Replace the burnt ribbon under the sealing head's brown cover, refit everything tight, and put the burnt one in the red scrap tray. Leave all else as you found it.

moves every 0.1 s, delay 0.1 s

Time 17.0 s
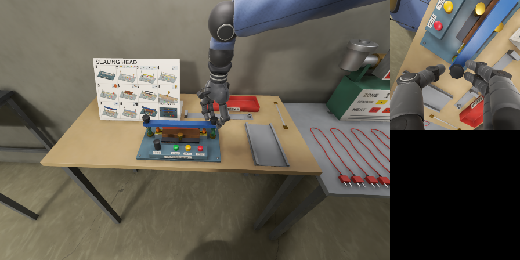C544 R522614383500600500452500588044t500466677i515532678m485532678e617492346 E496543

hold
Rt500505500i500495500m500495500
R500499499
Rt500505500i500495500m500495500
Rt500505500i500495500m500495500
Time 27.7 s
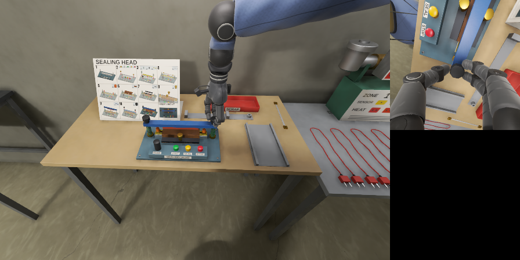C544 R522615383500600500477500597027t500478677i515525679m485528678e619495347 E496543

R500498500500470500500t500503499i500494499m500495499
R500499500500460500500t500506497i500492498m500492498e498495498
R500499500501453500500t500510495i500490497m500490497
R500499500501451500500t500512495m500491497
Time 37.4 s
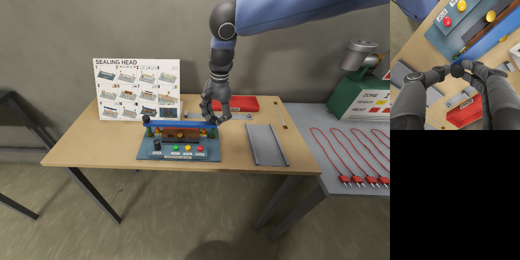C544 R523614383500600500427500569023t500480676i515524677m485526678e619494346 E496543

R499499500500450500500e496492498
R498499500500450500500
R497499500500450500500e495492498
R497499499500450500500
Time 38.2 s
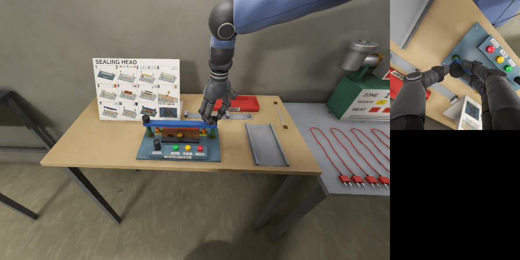C544 R523614385500600500423500436023t500478676i515522677m485524677e615486343 E496543

R496499498500450501500e495491497
R496499497500450501500e495492497
R495499497500450500500e494492498
R495499496500450500500e493493498
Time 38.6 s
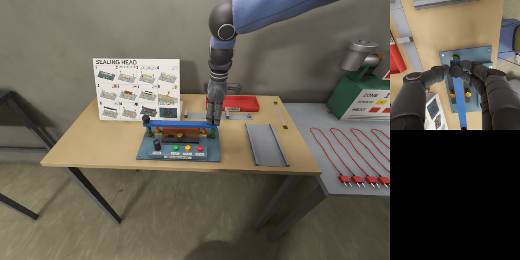C544 R522614385500600500485500401023t500477676i515522677m485523677e612481342 E496543

R495499496500450500500e493492497
R496499495500450500500e493492497
R496499495499450500500e494491497
R496499495499450500500m500495498e493492497
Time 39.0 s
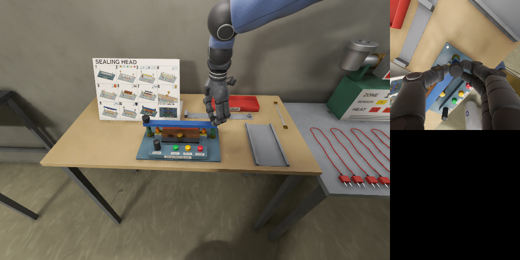C544 R522613385500600501555500416023t500477676i515522677m485523677e608477340 E496543

R497499494499450500500t500514495e493492497
R497499494500450500500e493491497
R498499494500450501500e493491496
R498499494499450500500e493491496
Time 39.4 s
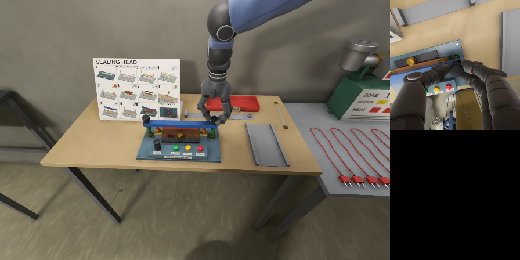C544 R521614384500600501596500474023t500479676i515524678m485524677e605472338 E496543

R499499494499450500500i500492497m500493498e493492496
R500499494500450500500e493491495
R501499495500451500500e493491495
R501499495499450500500e492491496
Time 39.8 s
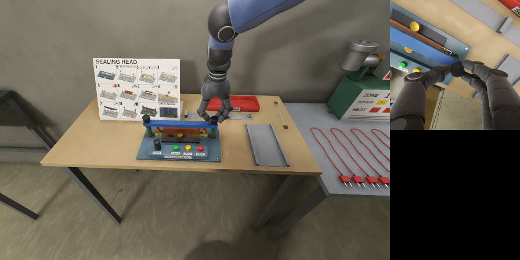C544 R521613383500600501589500545023t500480676i515525678m485525677e601467335 E496543

R501499496499453500500e498498499
R500499496500460500500e513514507
R500499497500469500500e524526513
R500499498499479500500e523527513
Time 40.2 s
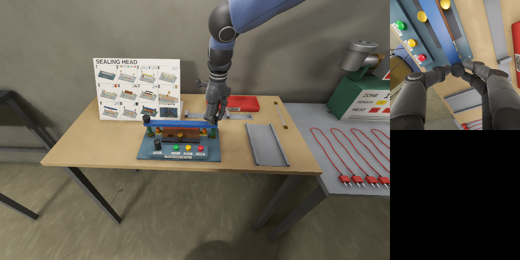C544 R522613383500600501546499589023t500481676i515526678m485526678e601466335 E496543

R500499498499487500500t500510496i500489497e516521510
hold
hold
hold
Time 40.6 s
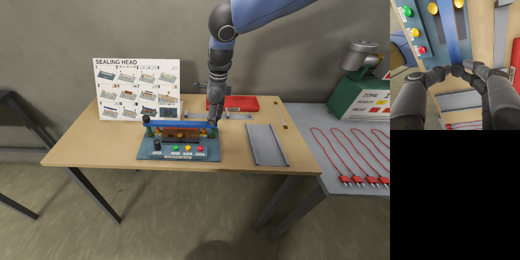C544 R522613383500600500531500595023t500481676i515526677m485525677e607474338 E496543

R499499498500502500500t500506498i500494499m500495499
R499499498500505500500t500501500i500499500m500499500
R499499498500513500500t500499500i500501500m500501500
R499500498500522500500t500497500i500502500m500502500
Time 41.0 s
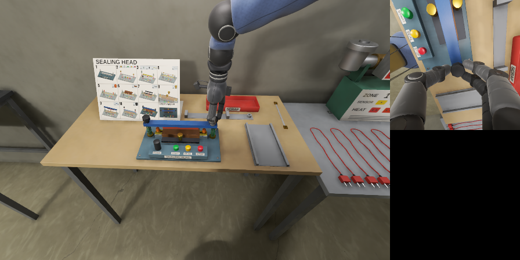C544 R522613383500600500535500594024t500480676i515526678m485526678e607474338 E496543

R498500499499535500500i500502500m500502500
R498499499499546500500e506512506
R498499500500551500500
R498498500500551500500m500498500
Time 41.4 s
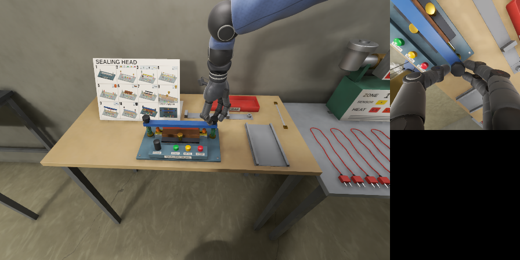C544 R521614383500600500579500562029t500477676i515529678m485529678e609477340 E496543

R499499500500551500500i500499499e506513506
R499498501500551499500m500497500
R498499500500551499500
R498499501500551500500i500499500e506514506
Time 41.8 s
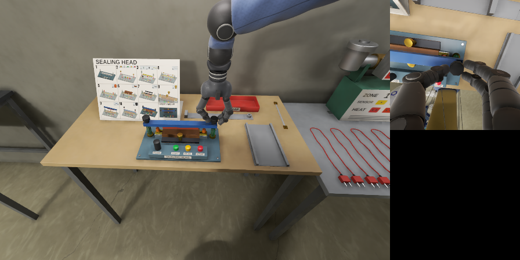C544 R521613384500600500600500492028t500477676i515528677m485526678e612482342 E496543

R500499501500551500500i500498500
R500498500500551500500t500501499e506511504
R501499499500551499500
R500499500500551499500t500502499i500499500
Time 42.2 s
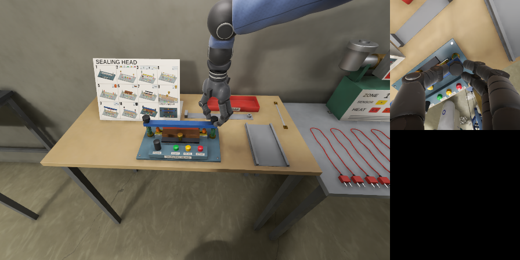C544 R521614384500600500568500427028t500475676i515527677m485526678e614487344 E496543

R501499500500551500500t500503499e506513504
R501499499500551500500
R501499498500551499500t500504499e505510503
R501499498500551499500
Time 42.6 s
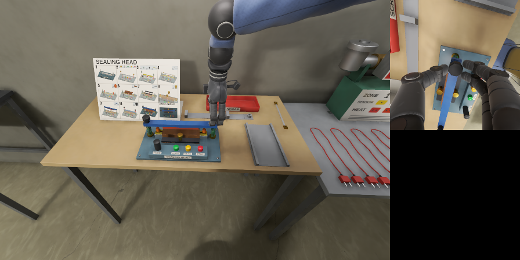C544 R522614384500600500500500400029t500475676i515526677m485526678e617491345 E496543

R501499498500550500500t500505499e506511503
R501499497500550500500t500506499
R500499497500549500500e505510503
R499499497500548500500t500506498
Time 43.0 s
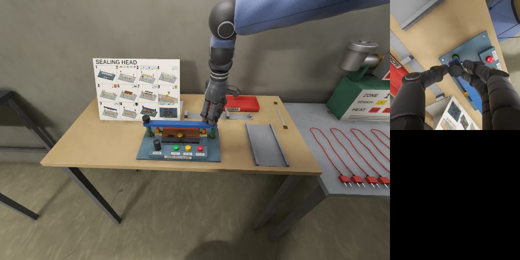C544 R522614384500600500433500426028t500475676i515526677m485526678e619495346 E496543

R499499496499548500500
R499499496499549500500t500506498e504510503
R499499497500549500500e503506501
R498498497500549500500t500506498
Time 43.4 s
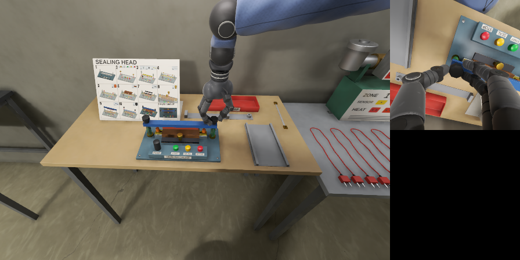C544 R523614384500600500401500487027t500477676i515526677m485526678e620499347 E496543

R498498497500549500500
R498499497500545500500e499502501
R498499497500538500500m500499499e492480494
R497498497500530500500e490473491
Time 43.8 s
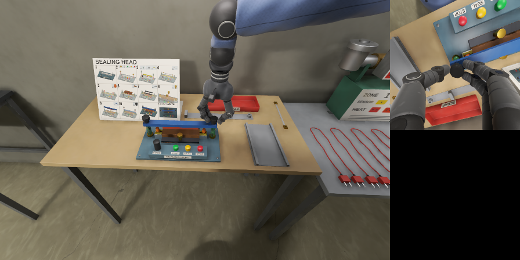C544 R522614383500600500414500551026t500478675i515526677m485527678e621501348 E496543

R498498498500521500500
R498499499500512500500
Rt500503499m500497499
Rm500496499
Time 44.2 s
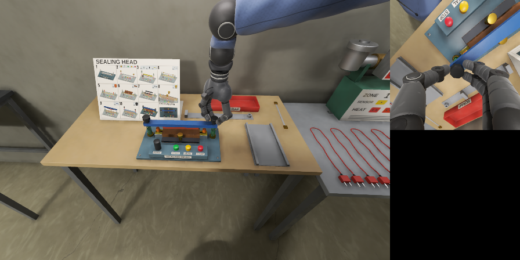C544 R522613383500600500431500572026t500479675i515526677m485528678e619494346 E496543

R499498499500500500500t500502499
Rm500496499
R499499499t500498501i500497501m500500501
R499499499500498500500t500497501m500501500
R499499499500497500500
R499499499500495500500t500498501i500495500
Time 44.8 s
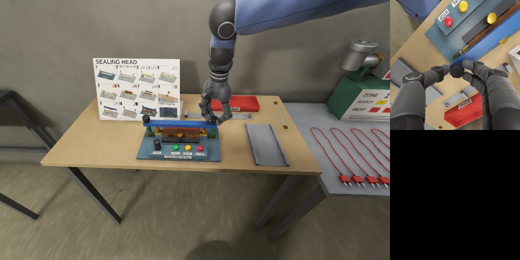C544 R522613383500600500431500572027t500477676i515525678m485528678e619494346 E496543

R499499499500489500500i500499500e500497499
R500498499500480500500t500503499i500497499m500496499
R500498499500470500500t500509497i500494497m500493498
R500499500500460500500t500512496i500491497m500490498e498495498
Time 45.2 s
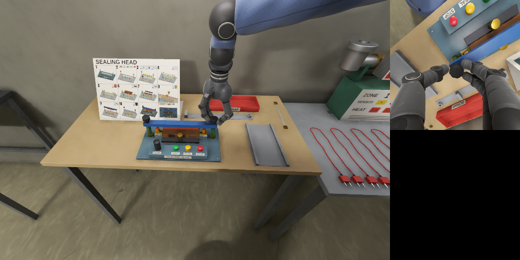C544 R522614383500600500419500559027t500476676i515523678m485528678e618492345 E496543

R499499500501453500500
R499498501501451500500t500510497e496492497
R499499501500450500500t500511496m500492498
R498499501500449500500e494491498
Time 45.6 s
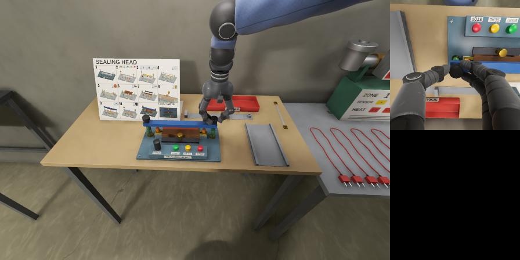C544 R523613384500600500400500500022t500478676i515520677m485525677e617489344 E496543

R497499501500449500500
R496499500501450500500e494491497
R496499500500450500500e494492497
R495499499500449500500e494492498
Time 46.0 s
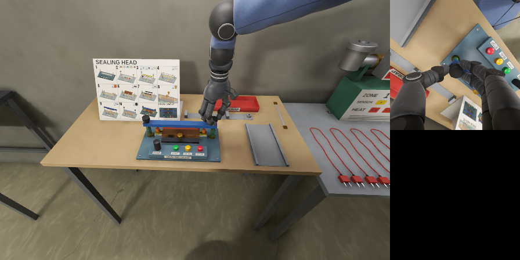C544 R523614384500600500426500433022t500477676i515519677m485524677e614485343 E496543

R495499499500449500500e494491498
R494499498500450501500e494491497
R494499498500449501500e493492497
R494499497500449500500e492492498
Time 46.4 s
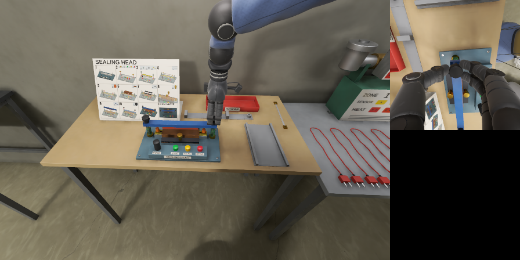C544 R522613385500600500490500401022t500477676i515519677m485524677e611480341 E496543

R494499496500449500500e493492498
R494499495500450501500e493492497
R494499494500450501500e493491496
R495499494500449500500e492491497
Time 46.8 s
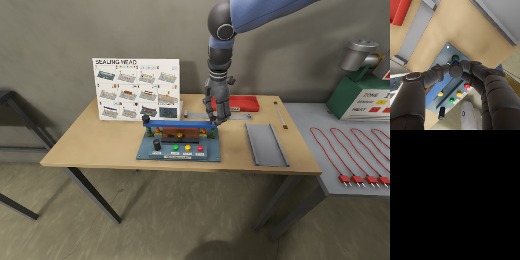C544 R522613385500600500559500419022t500477676i515520677m485524677e607475339 E496543

R495499493499449500500e493492497
R496499493499450500500e494491496
R497499493499450501500e493492496
R498499494500450501500t500510497i500489497e494492496
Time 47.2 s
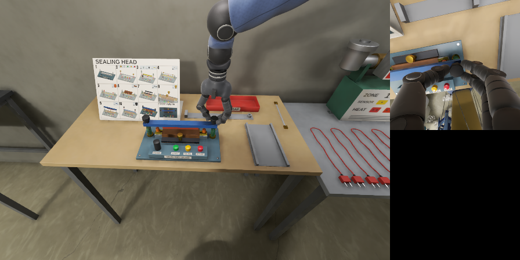C544 R521613384500600500598500480023t500478676i515523678m485524677e603470337 E496543

R499499494500450500500e493492496
R499499494500450500500e492492496
R500500494499449500500e492492496
R500500495499452500500e497496498
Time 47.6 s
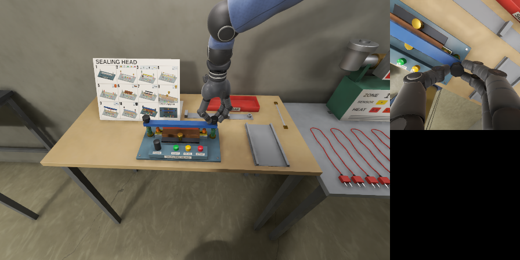C544 R521613384500600501587499550023t500479676i515524678m485524677e600465334 E496543

R500500496499459500500e511512506
R500500496499468500500i500487496e523526513
R500500497499478500500e524528514
R499499497499486500500e517522511
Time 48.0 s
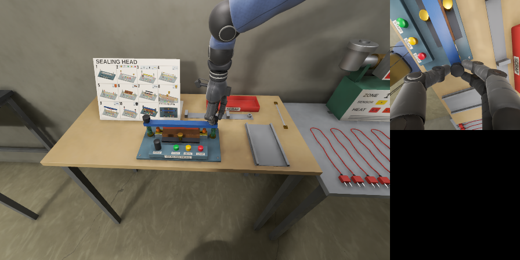C544 R522613383500600501543499590023t500479676i515524678m485525678e603468336 E496543

R499498497500493500500
R499497497
R499495497
R499494497
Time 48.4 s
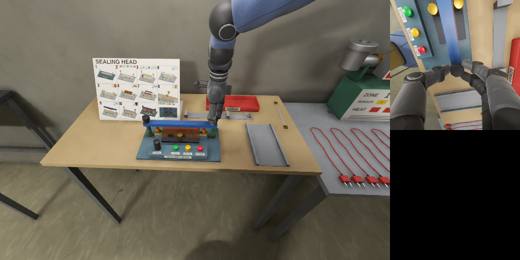C544 R522613383500600501530499595023t500479676i515524678m485525678e607473337 E496543

R499492497
R499491497
R499492497
Rt500507497i500485495m500491497
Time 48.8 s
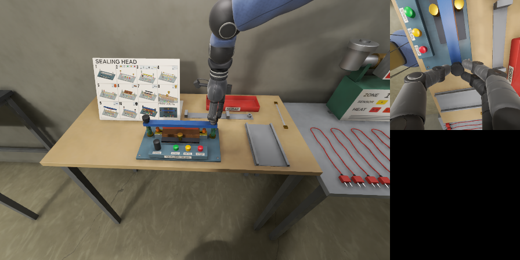C544 R522611383500600500530500595022t500480676i515525678m485525678e607472336 E496543

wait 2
Rt500504498i500490497m500494498
R499497498t500501500i500498500m500499500
Rt500499500i500501500m500501500
Rt500498500i500502500m500502500
R499498498t500496500i500503499m500503500
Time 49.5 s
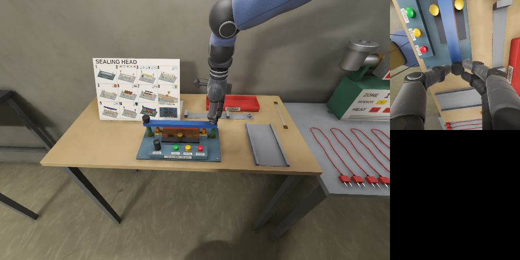C544 R522611383500600500530500595024t500480676i515526679m485526678e607472337 E496543

Rt500495500i500503499m500504499
R499501499i500503499
R499503499m500502500
R499504499t500497500i500499500m500498500
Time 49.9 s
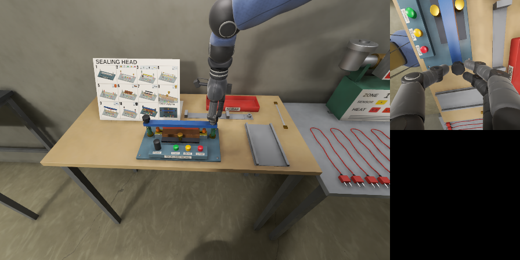C544 R521611383500600500531500595033t500475676i515530678m485530678e607472337 E496543

R499504499t500497501
R499502499t500497501m500498500
Rt500498501
hold
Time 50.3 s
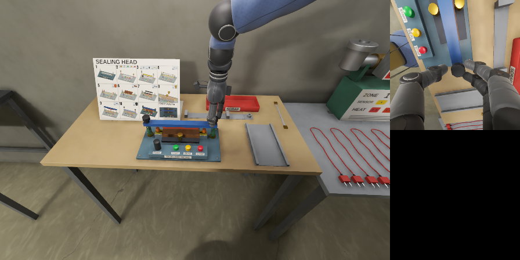C544 R521613383500600500531500595035t500472676i515529678m485529678e607473338 E496543

Rt500499500
Rt500501500i500498500m500498500
R500499499500502500500t500504499i500497499
R499499499500505500500t500508498i500494498m500495499
R499499499500513500500t500499500i500499500m500498500
R498499499500521500500t500497501i500499500
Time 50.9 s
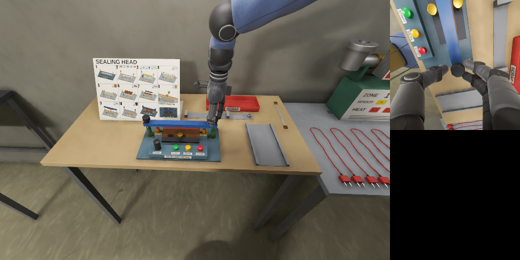C544 R522613383500600500534500594031t500475676i515528678m485528678e607473338 E496543

R498499498500534500500
R498499499500544500500e504510506
R499499499499548499500m500499500
R498498500500549500500i500498500
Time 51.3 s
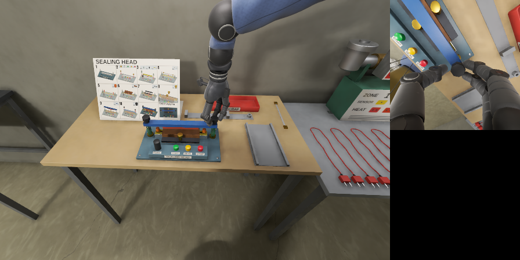C544 R521613383500600500572500569033t500472677i515528678m485527678e609477340 E496543

R498498500500549500500
R498499500500550500500e506513506
R499499500500550499500
R498499500500549499500i500498500e504511505
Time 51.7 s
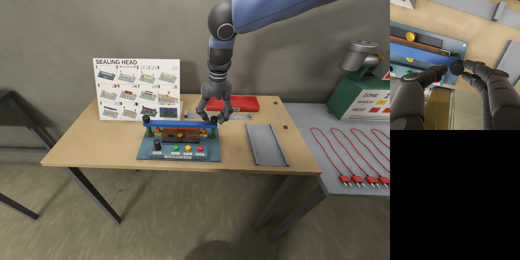C544 R521613383500600500600500505033t500472677i515528678m485527678e612481342 E496543

R499499500500549500500
R499498501500549500500e507511504
R500498500500550500500i500499499
R500499500500550500500i500499499
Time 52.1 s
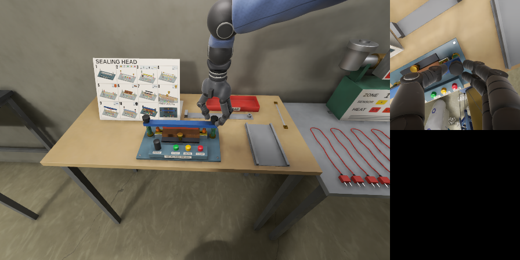C544 R521613384500600500579500438032t500472677i515527678m485527678e614485343 E496543

R500500500500546500500i500500499e505511504
R500499500500539499500i500501500
R499498499500529499500
R499499499500520500500
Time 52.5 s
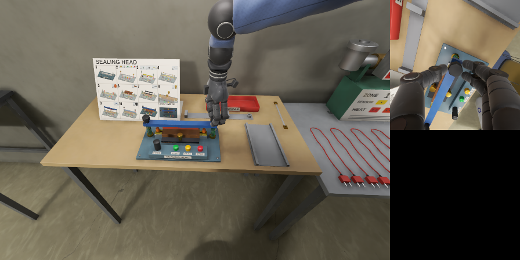C544 R521613384500600500524500403032t500472677i515526677m485527678e616489345 E496543

R500499499500512500500
R500499499500505500500
hold
hold
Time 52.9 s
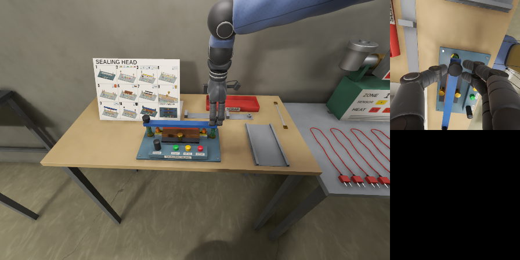C544 R522613384500600500504500400032t500472677i515526678m485527678e616491345 E496543

Rt500505500i500496500m500495500
R499498499500498500500
R499498499500495500500t500502500i500496500m500495500
R499499498500492500500t500500499i500496500m500495500
R499499498500484500500i500501500m500495500e498496499
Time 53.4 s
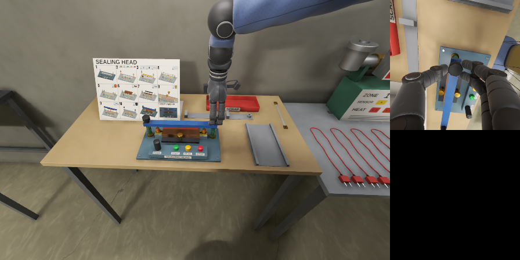C544 R522613385500600500507500400027t500474677i515524678m485522678e617491345 E496543

R498499498501475500500m500495500
R498498499501464500500t500503499i500498499m500499499
R498499498500455500500t500508498i500494498m500497498e495494498
R498499498500451500500t500512497i500490498m500494498
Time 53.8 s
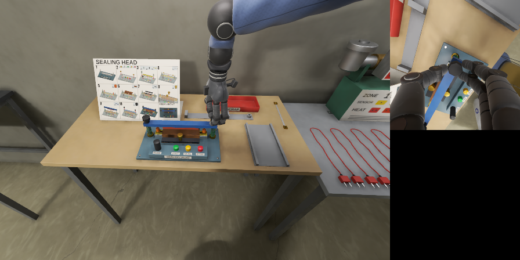C544 R521613384500600500541500409026t500473676i515524678m485518678e615489345 E496543

R498498498500449500500t500512496i500488497m500492497e495490496
R498498498500449500500
R498499498500450500500i500487496m500491497
R498498498501450500500e496491496
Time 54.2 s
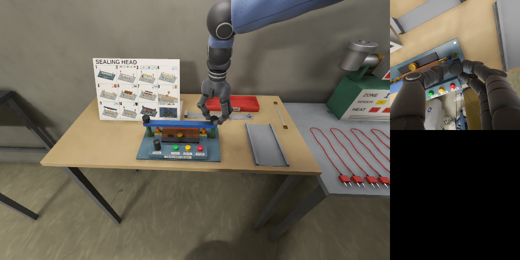C544 R521613384500600499591500459022t500477676i515524678m485518678e612484343 E496543

R498498498501450501500
R498498497500450501500e496490495
R498498498500449501500
R497498497500449500500
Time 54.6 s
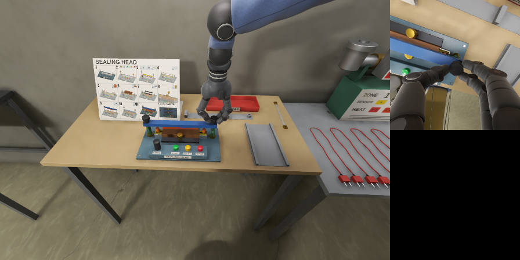C544 R521613383500600500596500530022t500477676i515524678m485519678e610479341 E496543

R497498497500451500500e495492496
R497499497500457501500
R497498497500465501500
R497499497499476501500t500508497i500485495m500489496e497496499
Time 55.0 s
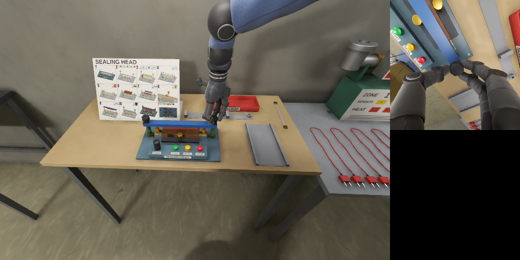C544 R522613383500600500555499584022t500478675i515525678m485520678e608475339 E496543

R496499497499484500500
R496498497
R496497497500497501500
R496496497
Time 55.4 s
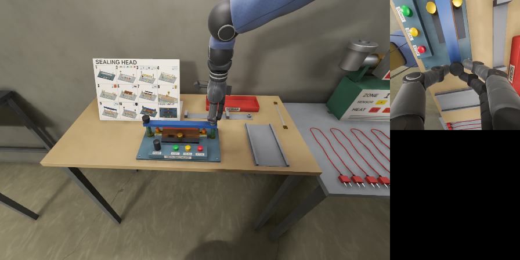C544 R522613383501600500532500595022t500478675i515525678m485519678e606473338 E496543

R496494497
R497492497
R497492497
hold
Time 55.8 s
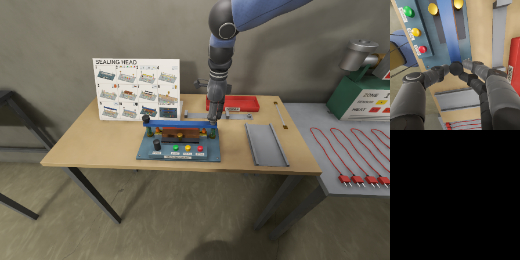C544 R522612383500600500530500595022t500477676i515525678m485519677e607472337 E496543

Ri500487496m500491497
Rt500507499i500491498m500496499
R500499500
Rt500507498
